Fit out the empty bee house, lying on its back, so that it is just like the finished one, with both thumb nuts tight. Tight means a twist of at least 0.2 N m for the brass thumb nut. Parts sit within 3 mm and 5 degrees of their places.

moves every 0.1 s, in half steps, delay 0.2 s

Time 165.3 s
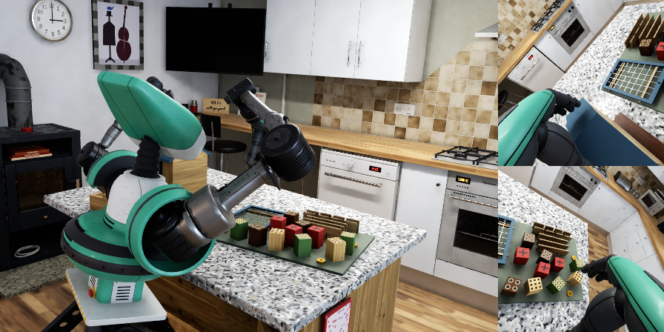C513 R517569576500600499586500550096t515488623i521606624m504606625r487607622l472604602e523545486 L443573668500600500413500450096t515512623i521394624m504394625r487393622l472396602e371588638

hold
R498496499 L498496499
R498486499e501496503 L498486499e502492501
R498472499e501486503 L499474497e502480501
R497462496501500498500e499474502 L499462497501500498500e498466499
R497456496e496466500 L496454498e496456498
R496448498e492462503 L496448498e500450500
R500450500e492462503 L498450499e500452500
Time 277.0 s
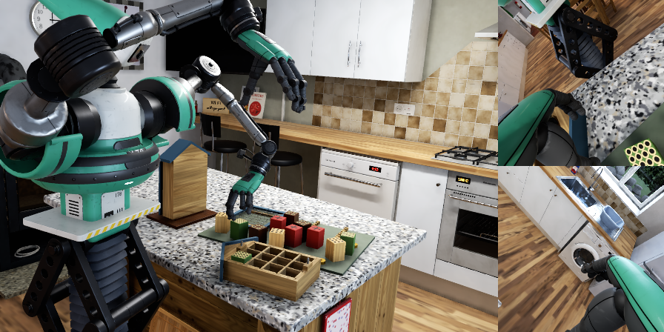C513 R513519473499600500589500455096t515488623i521606624m504606625r487607622l472604602e438500424 L499618604500600499568500573065t515493625i524414626m506413626r490459566l478460559e462512635

L497524543502506501500
L498518521
hold
L500500500
hold
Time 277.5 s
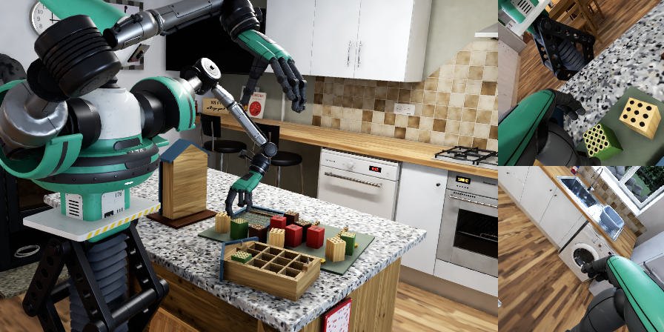C513 R513519473499600500589500455096t515488623i521606624m504606625r487607622l472604602e438500424 L498622617500600500572500570065t515493625i524414626m506413626r490459566l479461560e463514635

L500502500t500499500i500501500m500503500
L501514498503500499500t500497500i500503500m500505500
L499526497t500496500m500505500
L499530497i500503500m500505500
L500528500t500496500i500504500m500506500
L500524500i500504500m500506500
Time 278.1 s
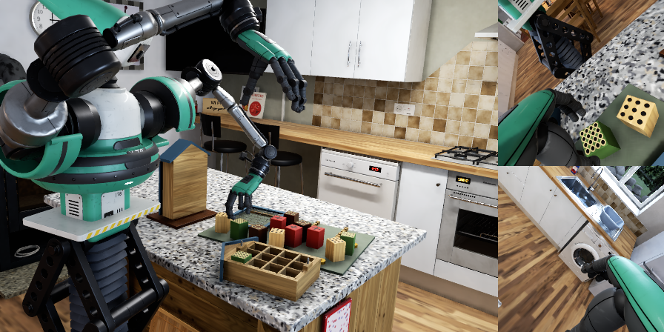C513 R513519473499600500589500455096t515488623i521606624m504606625r487607622l472604602e438500424 L498626617500600501572499570058t515490625i524417626m506418626r490459566l479461560e465517636

L500518500t500496500i500505500m500506500
L498510499t499496500i500506500m500506500
L498506499t499496500i500506500m500506500
L500504500t500496500i500507500m500506500
Lt500500499i500507500m500503500
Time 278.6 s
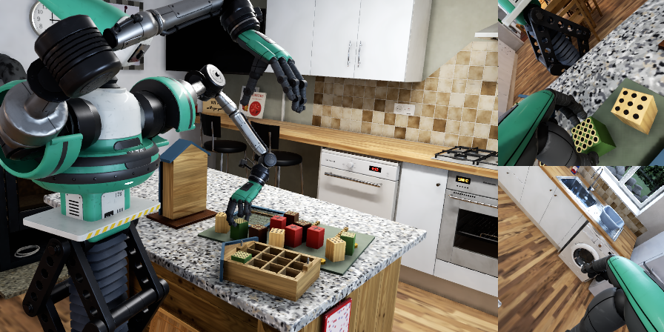C513 R513519473499600500589500455096t515488623i521606624m504606625r487607622l472604602e438500424 L498631617500600501572499570044t515485625i524424626m506428626r490459566l479461560e467519636

Li500507499m500500499
L500498500t500495499i500503499m500503499
L500494500t501486499i500504499m500506498r500500498l500500498
L500488500t502480497i499506498m500508497r500500497l500500497
L501470498500498500500t502480497i499508498m500509497l501500497
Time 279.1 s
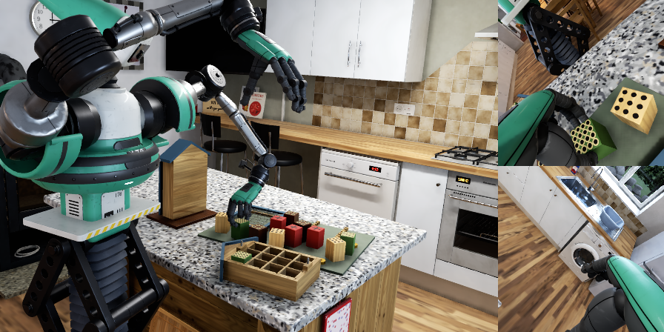C513 R513519473499600500589500455096t515488623i521606624m504606625r487607622l472604602e438500424 L498631617500600501572499570040t515485624i524431626m506431625r490459566l479461560e467519636

L501450494500496500500i499509498m500510497r500500497l501499497
L509432482500492500500r500500497
L516424468500490500500m499510497l500500498
L526430446500490500500r500500497l500500498
L534444430500488500500
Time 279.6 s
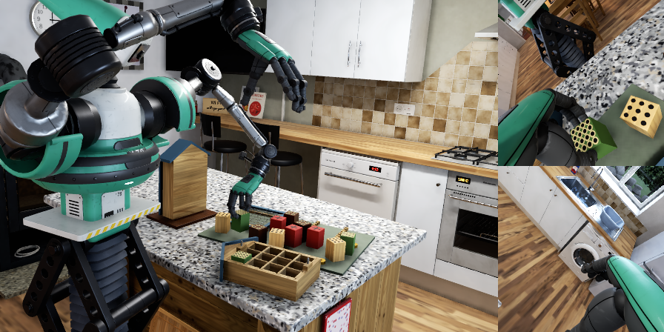C513 R513519473499600500589500455096t515488623i521606624m504606625r487607622l472604602e438500424 L500620614500600501569499573038t515483624i524431625m507431625r490459562l479460555e461512635

L542462418500488500500r500500497l500499498
L547478414497488501500
L547490409497488501500
L547496409498488499500r499499498l500499499
L546500411500488500500
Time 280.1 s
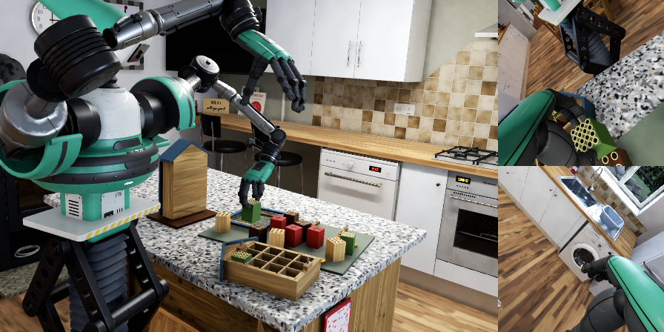C513 R513519473499600500589500455096t515488623i521606624m504606625r487607622l472604602e438500424 L510608594500600501561499579038t515483624i524431625m506431625r491460558l479460552e465515635

L546502411500488500500
L541506416498488499500r500498499l500499499
L537514425498488499500
L526526446499490497500
L516534468499494497500
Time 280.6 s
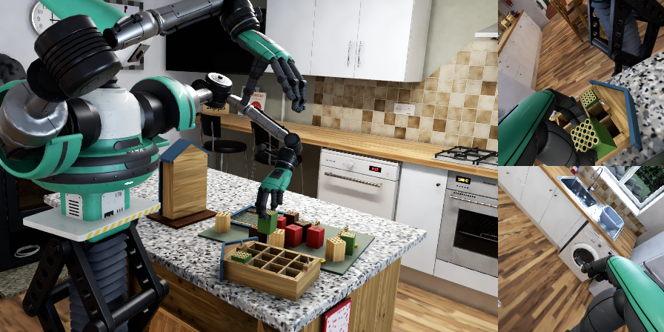C513 R513519473499600500589500455096t515488623i521606624m504606625r487607622l472604602e438500424 L521609571499600501552500585038t515483624i524431625m506431625r490458556l478458551e477530633

L506522487
L502508496
L500500500500500500500
hold
hold
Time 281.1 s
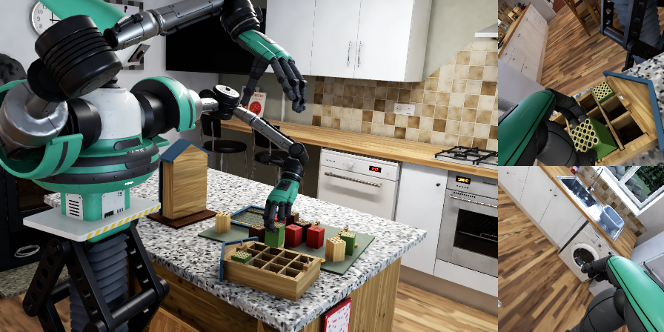C513 R513519473499600500589500455096t515488623i521606624m504606625r487607622l472604602e438500424 L525615565500600500548500587038t515483624i524431625m506431625r490457556l478458551e480535632

L497502496497504496500
L495506493496508494500
L494512495
L496516498
L500518500500502500500
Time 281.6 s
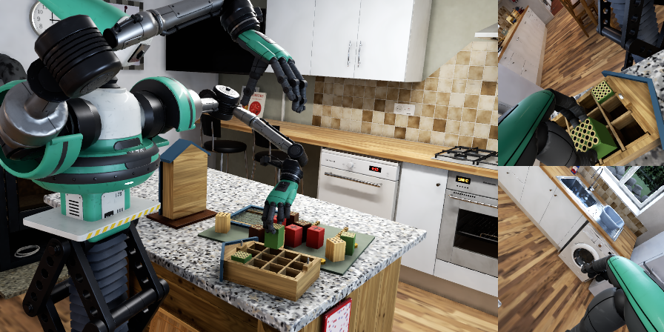C513 R513519473499600500589500455096t515488623i521606624m504606625r487607622l472604602e438500424 L524616564502600499552500586038t515483624i524431625m506431625r490457556l478458551e481535632

L500518500
L500522500
L500528500
L500534500
L500538500
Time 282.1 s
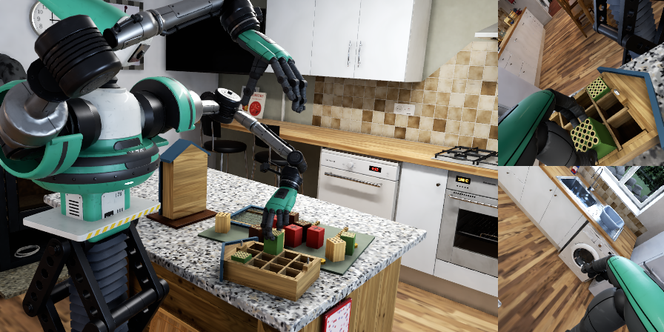C513 R513519473499600500589500455096t515488623i521606624m504606625r487607622l472604602e438500424 L524622564502600499552500585038t515483624i524431625m506431625r490457556l478458551e482538631

L500538500
L498532499
L500518500
L500506500
hold
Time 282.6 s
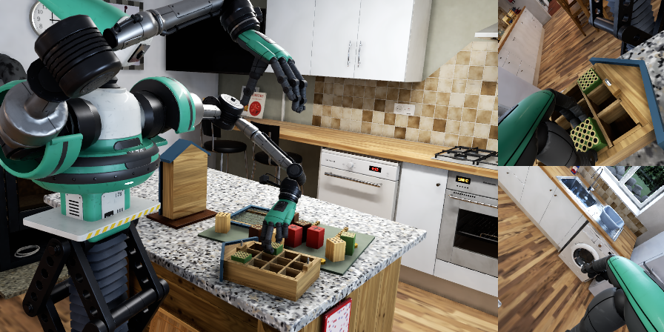C513 R513519473499600500589500455096t515488623i521606624m504606625r487607622l472604602e438500424 L524631564502600499552500585038t515483624i524431625m506431625r490457556l478458551e484542630

hold
Lt501485498i499507499m500508498
L500496500t500495499i500502499m500503499
L500494500t500501500i500499500m500499500
L500490500t500501500i500499500m500499500
L500472504t500501500i500498500m500498500
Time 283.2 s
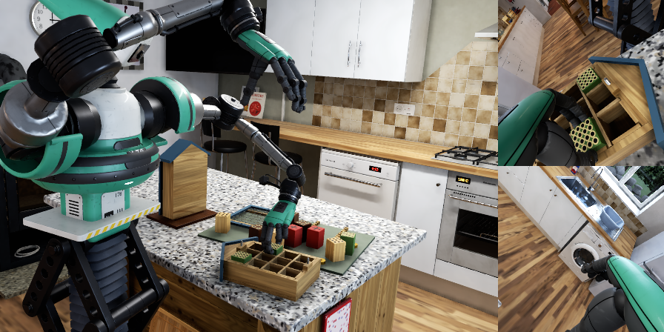C513 R513519473499600500589500455096t515488623i521606624m504606625r487607622l472604602e438500424 L524630564502600499552500585040t515485624i524430625m506430626r490457556l478458551e484542630

L502454514500498500500t500502500i500497500m500498500
L505448540t500505500i500493500m500493500r500501501l500501501
L507456568502496501500t500509500i500488500m500487500r500501502l501503503
L511470588i500488500m500487500r500502506l501502505
L511484597501496503500t500503500r500501504l500501503
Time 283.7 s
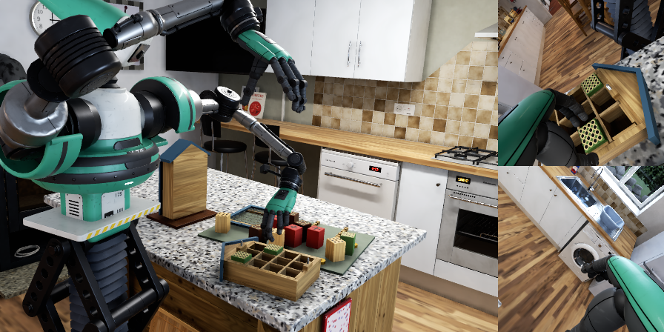C513 R513519473499600500589500455096t515488623i521606624m504606625r487607622l472604602e438500424 L525620572503600499551499586054t515490624i524421626m506422626r490458557l478459552e479533632

L512494599r500503504l500499504
L513498600502496501500t500499500r500502503l500501504
L513500600r500501503l501501504
L512500599502498501500
L512500599502498501500r500499501
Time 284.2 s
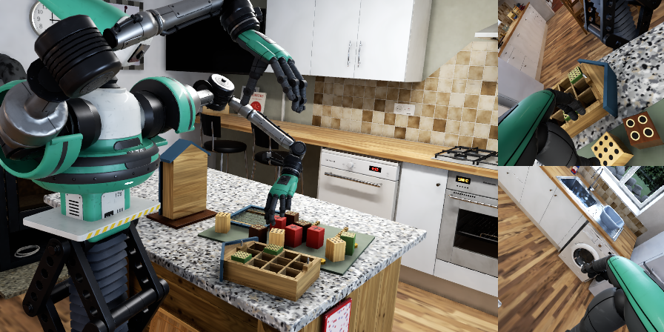C513 R513519473499600500589500455096t515488623i521606624m504606625r487607622l472604602e438500424 L528618598502600500548499588065t515493624i524414626m506414626r490461564l478461559e475526634

L512500599502496501500r500499501
L512504595504496502500r500499501
L511508583
L508520562502498501500
L505526540r500500501
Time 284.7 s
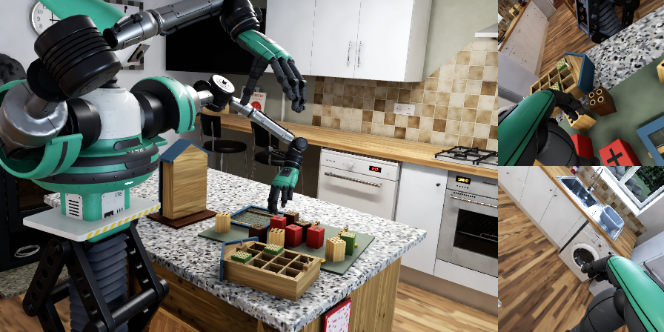C513 R513519473499600500589500455096t515488623i521606624m504606625r487607622l472604602e438500424 L531619623501600501546499589064t515493624i524414626m506414626r490460565l479461559e476529634

L502520519
hold
hold
hold
L499510497t500495500i500504500m500505500
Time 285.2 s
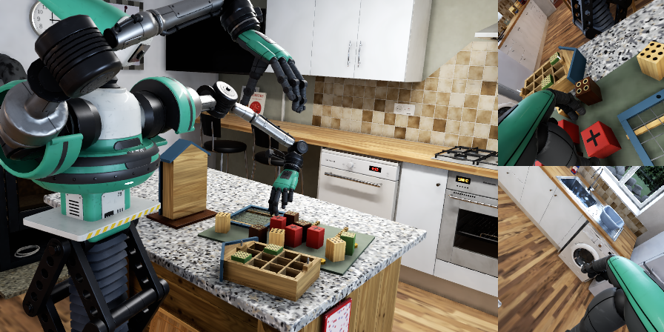C513 R513519473499600500589500455096t515488623i521606624m504606625r487607622l472604602e438500424 L532623629501600501545499589064t515493624i524414626m506414626r490460566l479461560e478532633

L499522497501498503500
L499530497t500495500i500505500m500505500
L501530498t500496500i500505500m500506500
L500524500t500496500i500505500m500506500
L500518500t500496500i500505500m500506500
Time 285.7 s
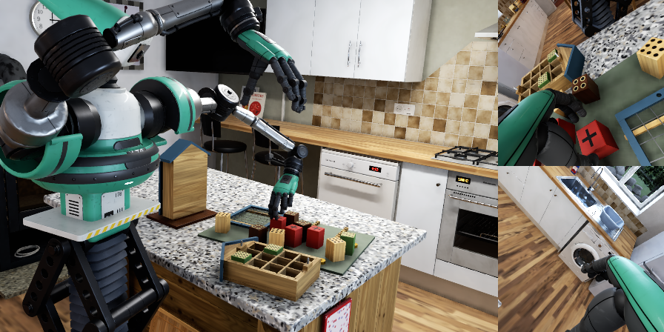C513 R513519473499600500589500455096t515488623i521606624m504606625r487607622l472604602e438500424 L532628628499600502544499590053t515487624i524420626m506420626r490460566l479461560e480536632

L500510500t500496500i500506500m500506500
L498506499t500496500i500506500m500506500
L500502500t500496500i500506500m500506500
L500502500t500501500i500506500m500501499
L500500500t500497500i499502500m500503499
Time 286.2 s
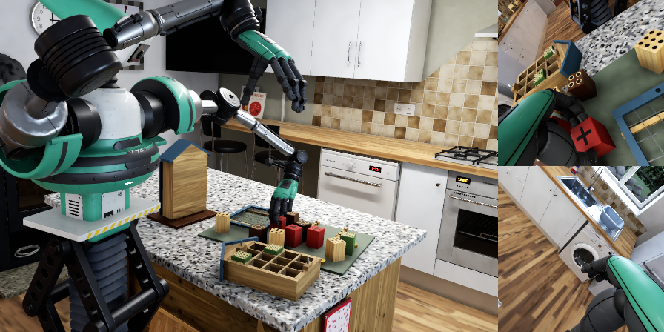C513 R513519473499600500589500455096t515488623i521606624m504606625r487607622l472604602e438500424 L532631628499600502544499590040t515483625i524428626m506429626r490460566l479461560e480538632

L500498500t500489499i499504499m500505498r500500498l500500499
L500496500t501482497i499506498m500508498r500500497l500500497
L500490500t501480496i499508498m500509497l501500497
L499468497t502480496i499509498m499510497r500500497
L498446495i499510498m499511497r500500497l501499497
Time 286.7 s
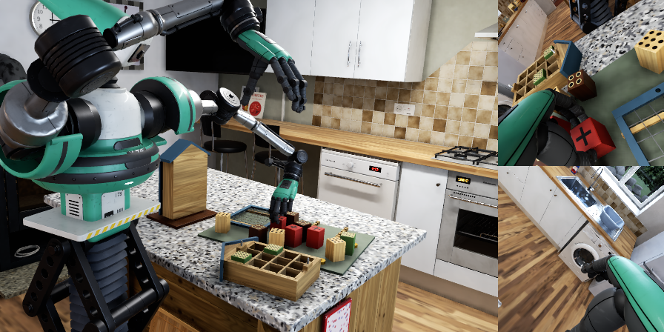C513 R513519473499600500589500455096t515488623i521606624m504606625r487607622l472604602e438500424 L532630628499600502544499590038t515482625i524429625m507429625r490460564l479461557e480537632

L494428481498502499500
L487422463t501481496r500500497l500500498
L479430438500502500500m500510497r500500497l500500498
L474446421
L471464408
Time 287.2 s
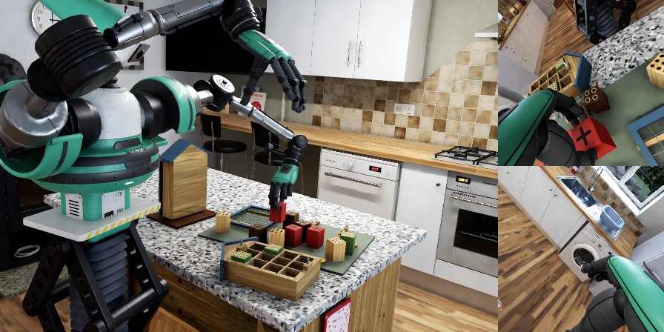C513 R513519473499600500589500455096t515488623i521606624m504606625r487607622l472604602e438500424 L529613621500600502546499589038t515482625i524430625m506430626r491460559l479460554e473524634

L470478403497502501500i499509498r499499498l500499499
L468490402
L470496403498502499500
L470498403r500498499l500499499
L468500402499502502500
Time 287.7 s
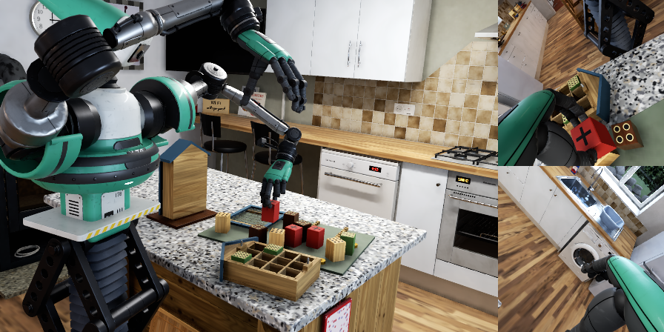C513 R513519473499600500589500455096t515488623i521606624m504606625r487607622l472604602e438500424 L522608595500600501547499588038t515482625i524430625m506430626r490459557l479459552e469517634

L470508405
L474516416498502499500
L481528439
L488534465
L494524484
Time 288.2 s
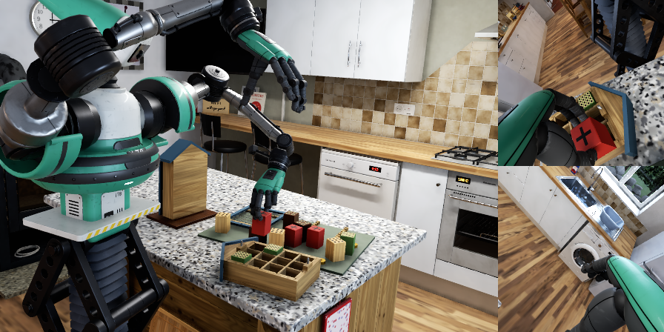C513 R513519473499600500589500455096t515488623i521606624m504606625r487607622l472604602e438500424 L514612573500600501548499587038t515482625i524430625m506430626r490458556l478458551e472521634

hold
hold
hold
L498500499498504499500
L496504498498506499500
L497512496498504499500
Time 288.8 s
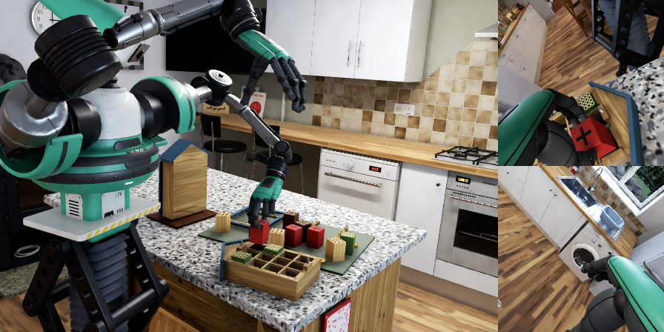C513 R513519473499600500589500455096t515488623i521606624m504606625r487607622l472604602e438500424 L514615571500600501549499587038t515482625i524430625m506430626r490458556l478458551e474523634

L498518499
L500518500
L500518500
L500522500
L500528500
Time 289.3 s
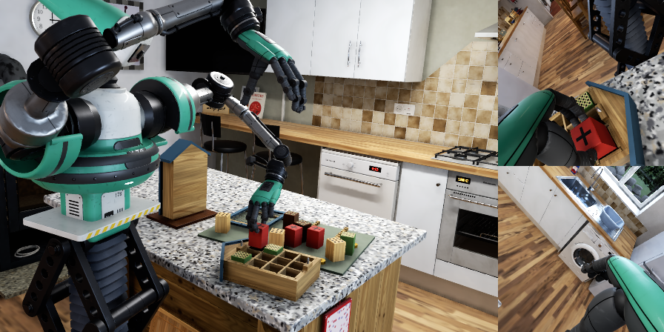C513 R513519473499600500589500455096t515488623i521606624m504606625r487607622l472604602e438500424 L513618570501600499551500586038t515482625i524430625m506430626r490458556l478458551e475525634

L500534500
L500538500
L500538500
L498534499
L498522499
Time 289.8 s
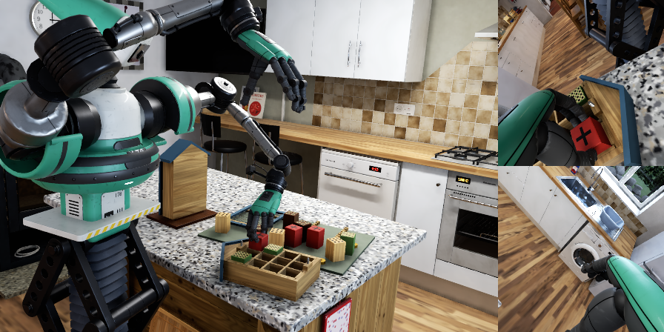C513 R513519473499600500589500455096t515488623i521606624m504606625r487607622l472604602e438500424 L513627570501600499551500586038t515482625i524430625m506430626r490458556l478458551e478531633

hold
hold
L500498500t500486498i499507499m500507498
L500496500t500495499i500502499m500503499
L500494500t500501500i500499500m500499500
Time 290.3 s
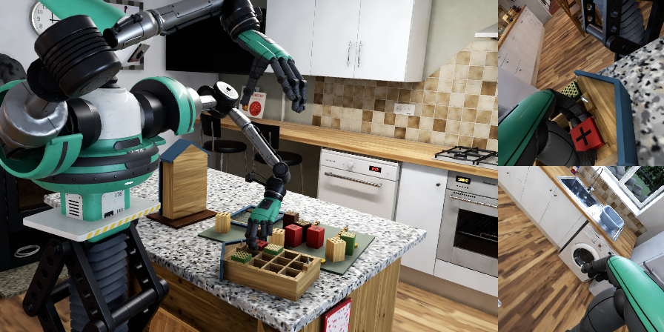C513 R513519473499600500589500455096t515488623i521606624m504606625r487607622l472604602e438500424 L513631570501600499551500586038t515482624i524430625m506430626r490458556l478458551e479532633

L500490500500502500500t500501500m500499500
L500472504500504500500t500501500i500498500m500498500
L500452513500506500500t500502500i500498500m500498500
L502446541502510501500t500505500i500493500m500493500r500501501l500501501
L502452570502514501500t500509500i500488500m500488500r500503503l500501504
